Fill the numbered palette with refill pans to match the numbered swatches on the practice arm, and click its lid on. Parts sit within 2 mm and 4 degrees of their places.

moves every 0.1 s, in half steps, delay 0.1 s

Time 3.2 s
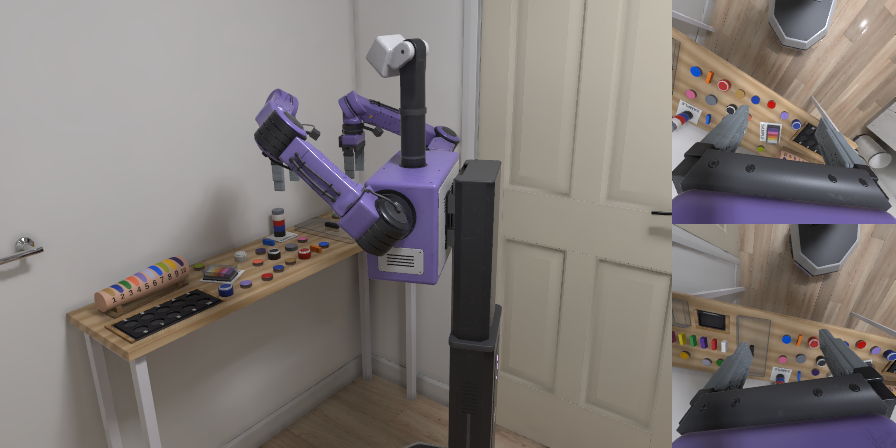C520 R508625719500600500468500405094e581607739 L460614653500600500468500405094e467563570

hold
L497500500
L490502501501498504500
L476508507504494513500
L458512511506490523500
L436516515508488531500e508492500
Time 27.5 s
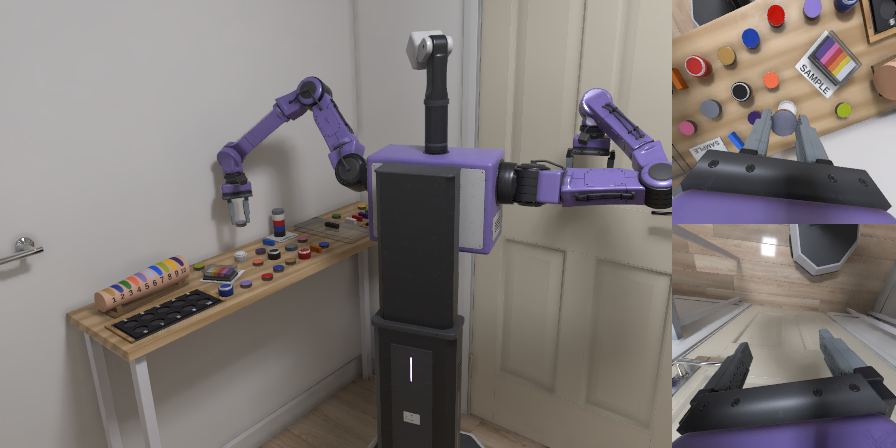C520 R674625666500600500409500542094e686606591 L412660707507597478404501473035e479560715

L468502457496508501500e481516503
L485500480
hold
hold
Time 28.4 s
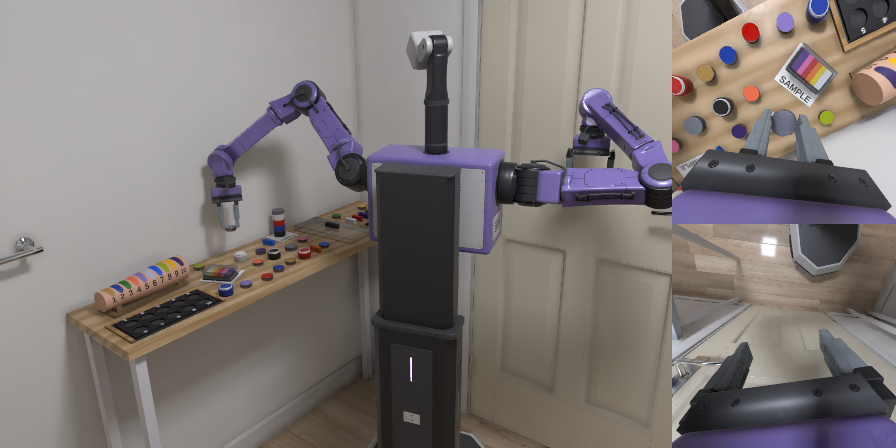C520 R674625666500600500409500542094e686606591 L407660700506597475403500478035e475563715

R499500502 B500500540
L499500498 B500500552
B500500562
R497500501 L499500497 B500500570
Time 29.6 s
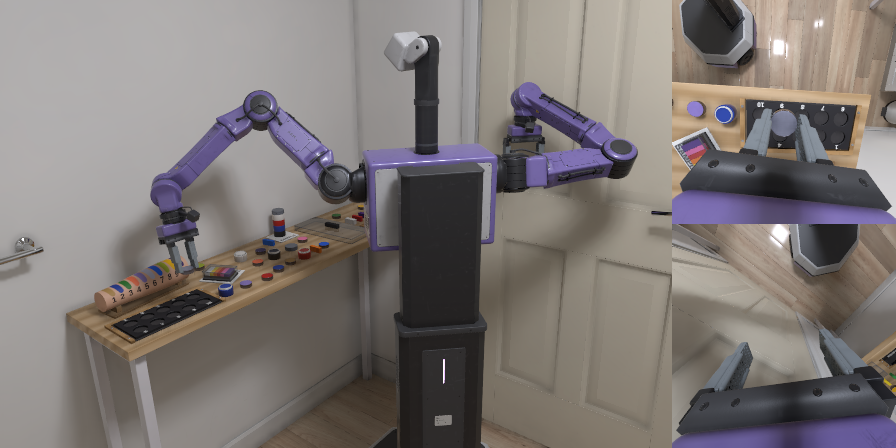C520 R640625720500600500400500491094e688607662 L392660615518597481427500432035e444563662

R503500500 B500500533
L500500503 B500500519
L500498503
R504500499 L501498504
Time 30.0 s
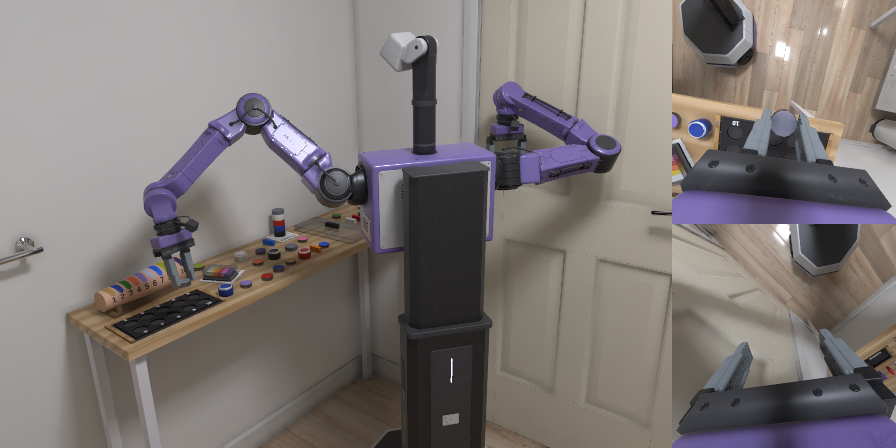C520 R630625728500600500402500480094e685607675 L395660598520597483434500425035e441563650

hold
R502500499
hold
hold
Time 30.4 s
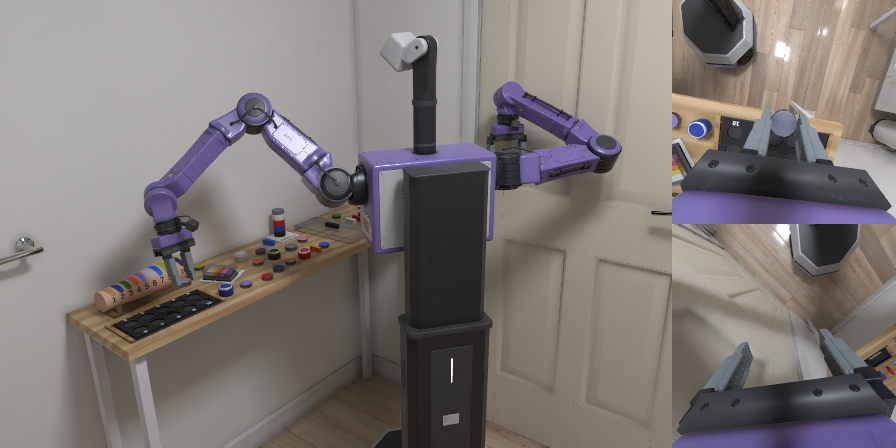C520 R631625728500600500402500481094e685606675 L395660598520597483434500425035e441563651

hold
hold
L479506497
L454516491
L422532487
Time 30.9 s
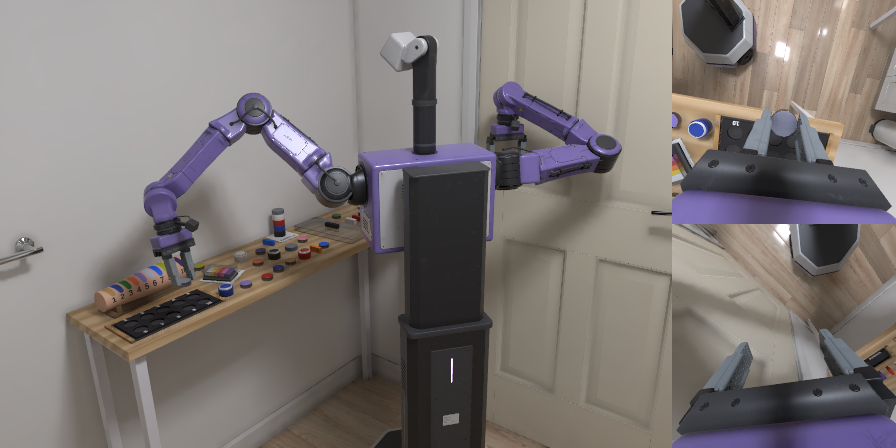C520 R631625728500600500402500480094e685606675 L395660598520597483434500425035e441563651

L402546482
L391558481
L391566481
L403574484500502503500
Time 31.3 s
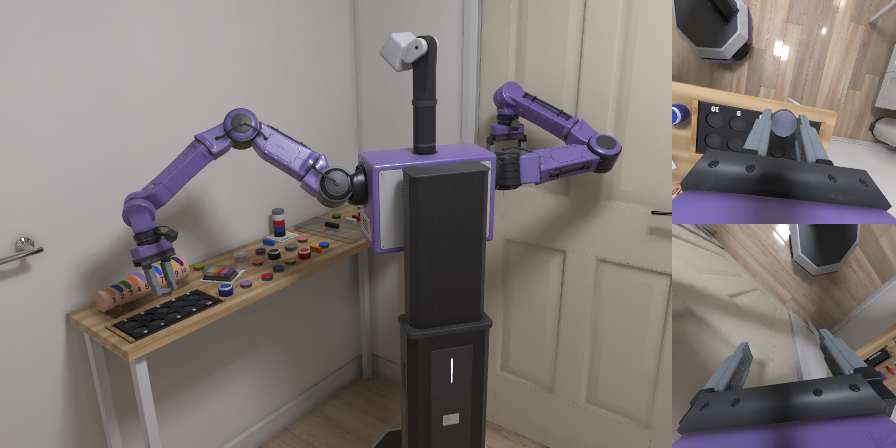C520 R631625728500600500402500480094e685606675 L380667596521596483434501425035e431573644

L422576487
L448566491
L471550496
L489530499
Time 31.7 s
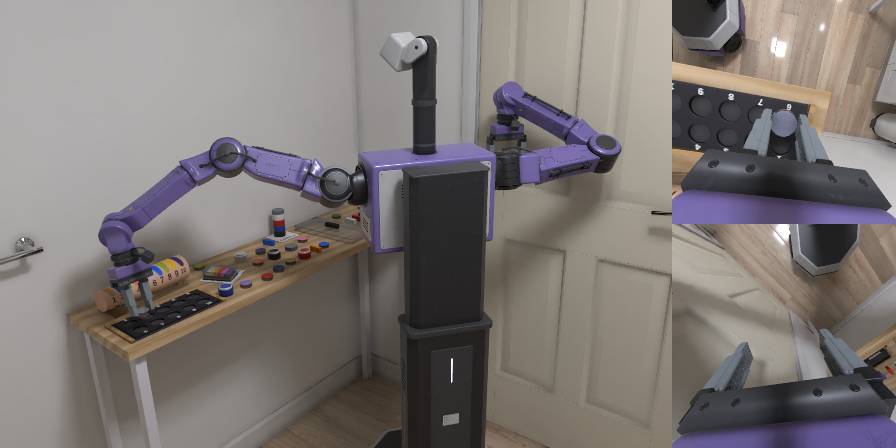C520 R631625728500600500402500480094e685606675 L365680593520596483434501425035e423592634

L497512500
hold
hold
hold
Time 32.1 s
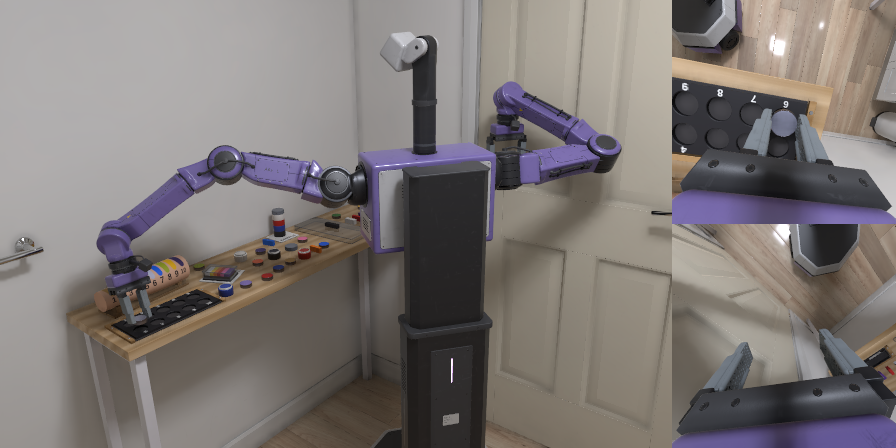C520 R631625728500600500402500480094e685606675 L364683593519597483434500425035e423593633

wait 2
L497510503503500503500
L495522504504500505500
L495528504
L497524503
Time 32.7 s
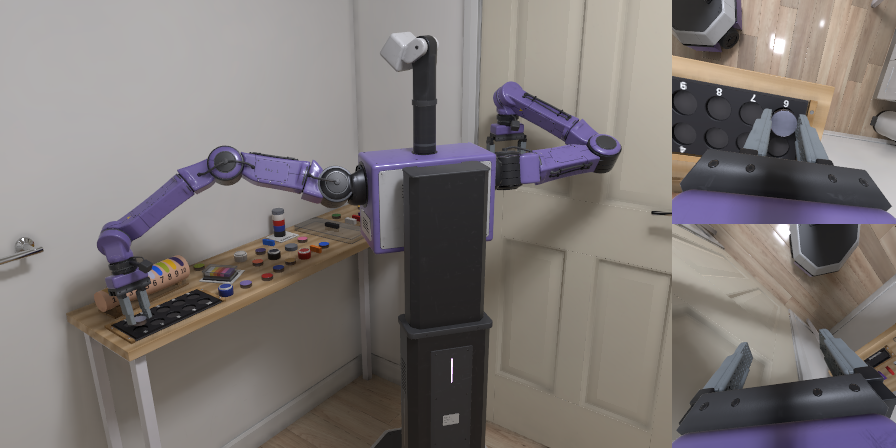C520 R631625728500600500402500480094e685606675 L364684593518597484434500425035e422593633

L500518500
L500514500
L500510500
L500508500500500500510
